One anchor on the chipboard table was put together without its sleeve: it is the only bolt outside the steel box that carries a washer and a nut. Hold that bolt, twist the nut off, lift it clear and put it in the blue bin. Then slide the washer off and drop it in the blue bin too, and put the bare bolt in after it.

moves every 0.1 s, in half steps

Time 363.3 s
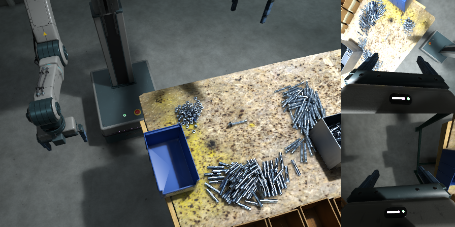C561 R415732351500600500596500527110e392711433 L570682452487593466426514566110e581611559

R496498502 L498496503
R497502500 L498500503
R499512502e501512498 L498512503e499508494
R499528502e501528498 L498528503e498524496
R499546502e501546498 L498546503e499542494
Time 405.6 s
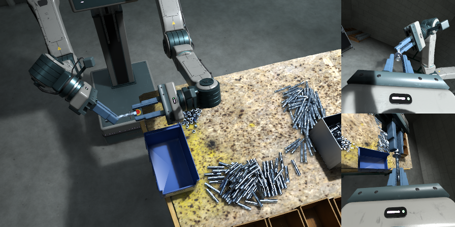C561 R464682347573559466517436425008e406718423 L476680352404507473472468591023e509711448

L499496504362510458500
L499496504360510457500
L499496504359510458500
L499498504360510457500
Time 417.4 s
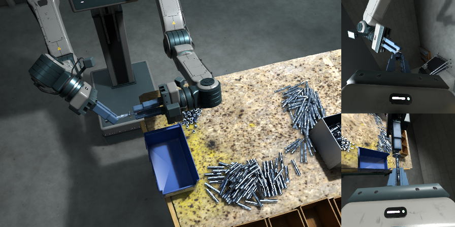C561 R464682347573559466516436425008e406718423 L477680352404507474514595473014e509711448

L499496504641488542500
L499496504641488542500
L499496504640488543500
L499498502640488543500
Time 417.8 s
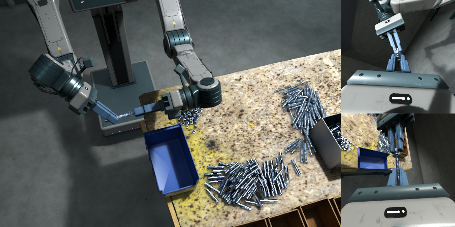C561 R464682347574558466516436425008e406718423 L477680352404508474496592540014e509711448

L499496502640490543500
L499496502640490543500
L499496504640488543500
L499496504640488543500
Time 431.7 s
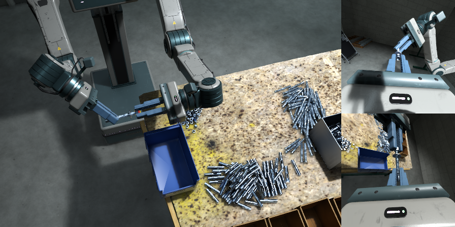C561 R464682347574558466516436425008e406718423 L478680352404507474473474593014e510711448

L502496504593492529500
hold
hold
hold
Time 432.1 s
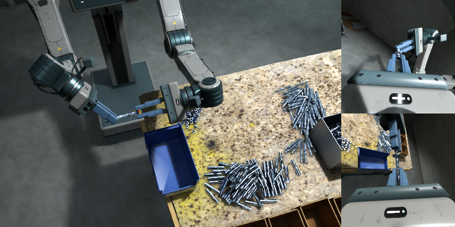C561 R464682347573559466516436425008e406718423 L478680352404507473474445579014e510712448

hold
hold
L518496509
L537500514500500497500
L547524517494500481500
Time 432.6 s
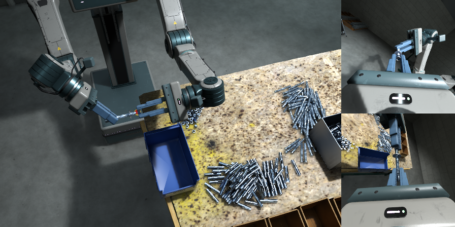C561 R464682347573559466516436425008e406718423 L480680353404507473474444579014e511711449

L544554515486502462500
L533584509479504445500
L524602505477504433500
L518612503475504427500
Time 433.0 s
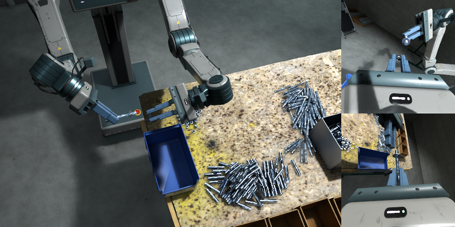C561 R464682347573559466517436425008e406718423 L486689354407524473465457583014e514712450

L516614502474504424500
L517614500474504424500
L518612499474504424500
L520610500473504425500
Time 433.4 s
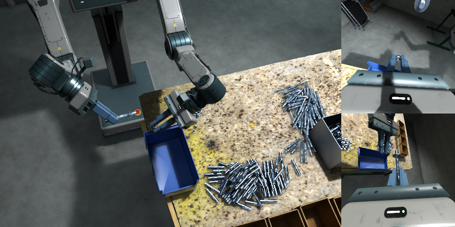C561 R464682347573559466517436425008e406718423 L489710354425558468455491589014e509717451

L521610498473504425500
L521608498473504425500
L524606498474502424500
L522602497473502425500
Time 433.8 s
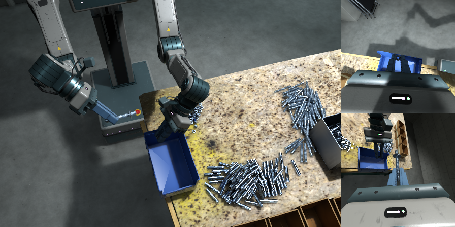C561 R464682347573559466517436425008e406718423 L492725353448575459458519589014e501728454

L522594497475502429500
L518578499479502440500
L514558501484502454500
L509534502490500470500
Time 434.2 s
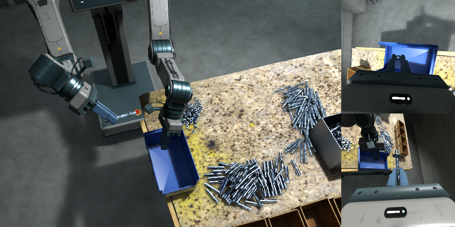C561 R464682347573559466516436425008e406718423 L496740352476583449471544585014e491737460

L506516502
hold
hold
hold
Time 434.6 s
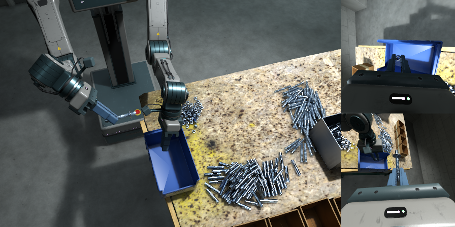C561 R464682347573559466516436425008e406718423 L497744352484583446476550583014e489739461

hold
hold
hold
L499498502
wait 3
L503512492
L506530482498502499500
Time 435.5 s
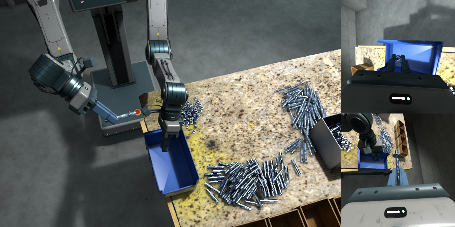C561 R464682347573559466516436425008e406718423 L497745351484583446476550583014e489739461

L508554469
L506572458
L504584451
L502590447
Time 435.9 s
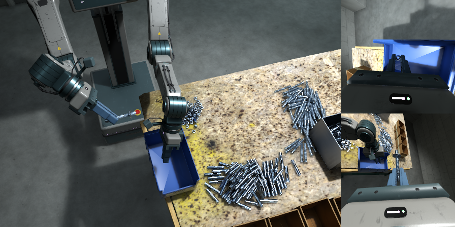C561 R464682347573559466516436425008e406718423 L497755345484583446477550583014e491737460

L500594446
L499592447
L500580453
L501568461
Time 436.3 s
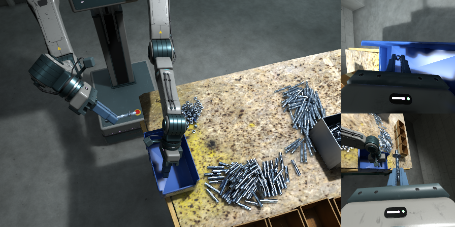C561 R464682347573559466516436425008e406718423 L497771335484583446477550583014e492731456

L501552471
L501540478499500502525
L499524487
hold
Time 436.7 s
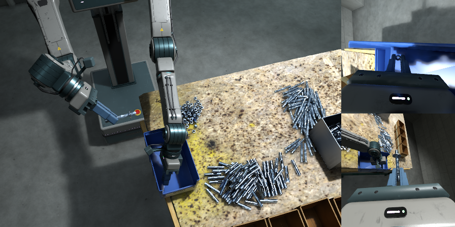C561 R464682347573559466516436425008e406718423 L497778331483582446477550583015e494724451

hold
hold
hold
hold
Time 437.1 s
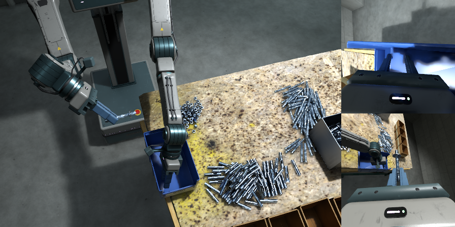C561 R464682347573559466516436425008e406718423 L497778331483582446477550583039e495723451

hold
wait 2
L500494507
hold
hold
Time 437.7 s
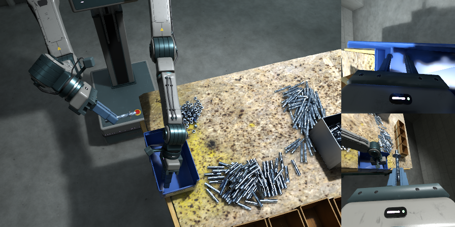C561 R464682347573559466516436425008e406718423 L497778331483582446476550583039e494723451

hold
hold
L499478514
L499456529
L500426547
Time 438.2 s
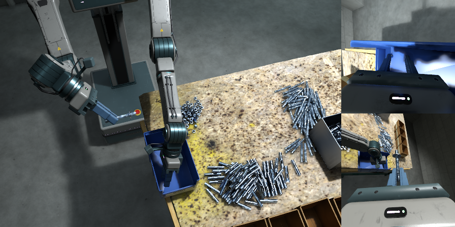C561 R464682347573559466517436425008e406718423 L497776333483582446476550583039e494727453

L498402563
L500384574501498498500
L499376579
L501372580
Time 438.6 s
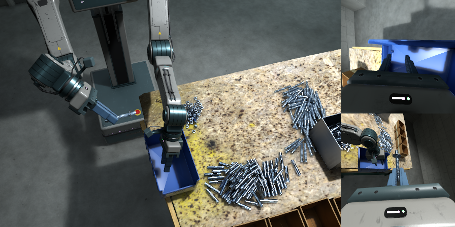C561 R464682347573559466517436425008e406718423 L497760343484582446476550583039e491737459

L499370579500500500500
L497366568498504506500
L494358555498508513500
L490352534495514524500
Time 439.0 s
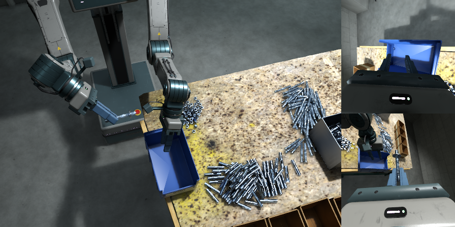C561 R464682347573559466517436425008e406718423 L497742352483582445476551583039e491739461

L487346518493520532500
L484344505492526538500
L482340501490528544500
L478338499488532551500
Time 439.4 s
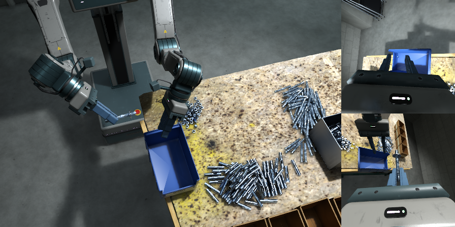C561 R464682347573559466516436425008e406718423 L495716355460574446476549584039e500729455

L477338501486534557500
L476346502484538563500
L475360504481542566500
L478386503481542570500
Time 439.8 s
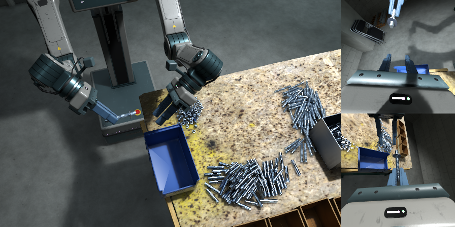C561 R464682347573559466516436425008e406718423 L491692355430553452478548585039e510717451

L478412503481542570500
L474440501483540567500
L467460498483534560500
L455480494488524543500
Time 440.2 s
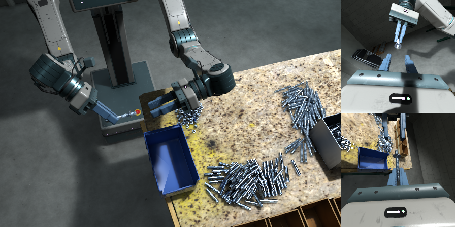C561 R464682347573559466517436425008e406718423 L487681355407519468480547586039e515712450

L447490491
L458494494497506510500
L474496498499502504500
hold
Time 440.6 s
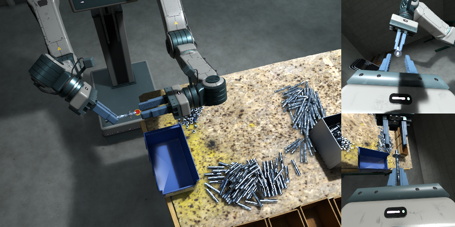C561 R464682347573559466516436425008e406718423 L481680353404508473479547586039e511712449

hold
L500498503
hold
hold
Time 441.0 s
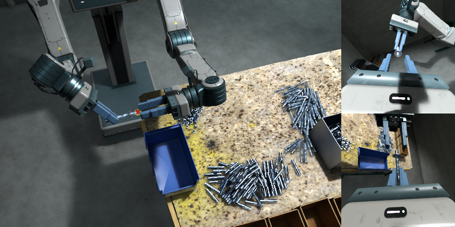C561 R464682347573559466517436425008e406718423 L480680353404507473479547586039e511712449

hold
hold
L499498502
hold
hold
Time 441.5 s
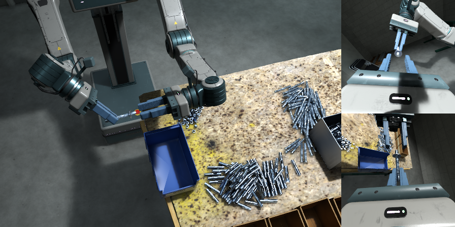C561 R464682347573559466516436425008e406718423 L480680353404507473479547586039e511712449

hold
L498496503
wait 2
L487498501
L477498498
L469498495
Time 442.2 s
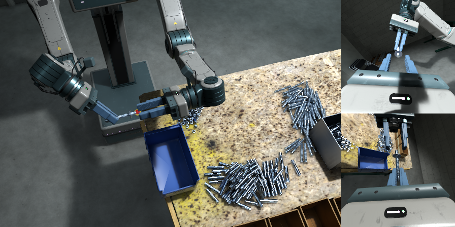C561 R464682347573559466517436425008e406718423 L479680353404507473479547586039e510712449

L465498494
L465498494
L466498495
L478498496
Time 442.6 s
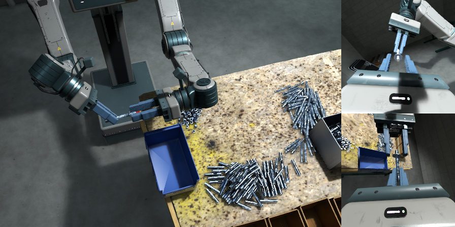C561 R464682347573559466516436425008e406718423 L474680351404507473479547586039e507712448

hold
L494498501
L498498503500500500462
hold
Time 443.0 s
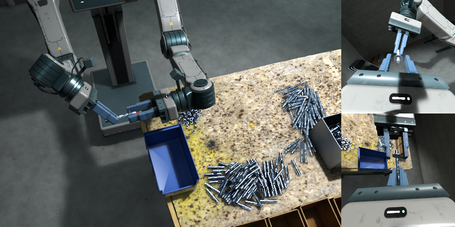C561 R464682347573559466517436425008e406718423 L472680351404507473479547586039e506712448

hold
hold
L498496503
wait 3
L514496508
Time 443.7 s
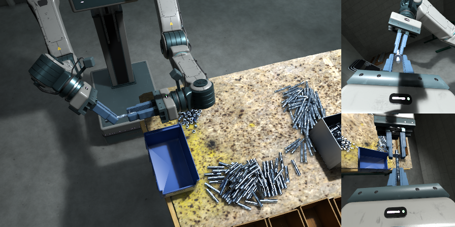C561 R464682347573559466516436425008e406718423 L472680351404507473479547586024e506712448

L528494513
L543494516
L549494518
L550496517502498494500
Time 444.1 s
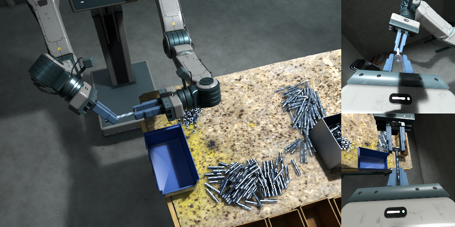C561 R464682347573559466516436425008e406718423 L478680352404507473479547586024e509712448

L547500514505494486500
L538512508513486469500
L532526504520478455500
L530548500525472442500
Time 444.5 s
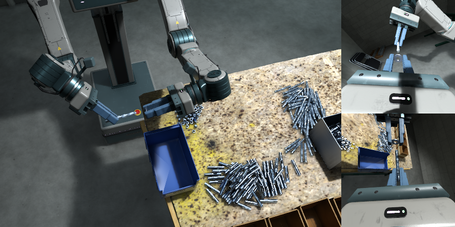C561 R464682347573559466517436425008e406718423 L484682353408521468480545587024e513711449

L531574498530468435500
L534604498530466433500
L536628499531466434500
L534642500528468439500
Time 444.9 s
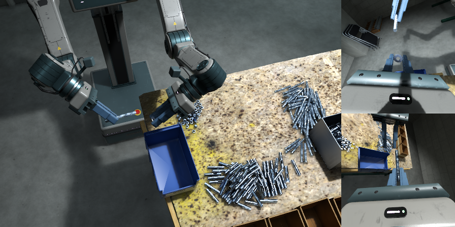C561 R464682347573559466516436425008e406718423 L490697353428556459480539590024e509714449

L532650501526472445500
L528650503522474449500
L526650505519478454500
L524646505518480459500
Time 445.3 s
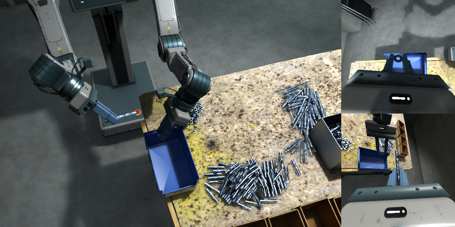C561 R464682347573559466517436425008e406718423 L494721352454579459477534591024e502722452

L522640504517482463500
L518618503513486469500
L514590505509488477500
L508554506506492485500
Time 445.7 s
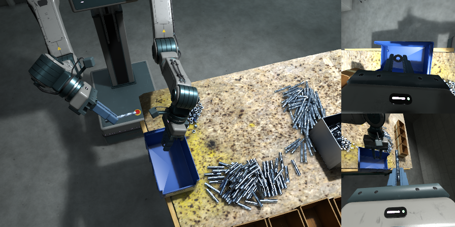C561 R464682347573559466516436425008e406718423 L498741352472588462475531592024e496729455

hold
L502508504
hold
hold
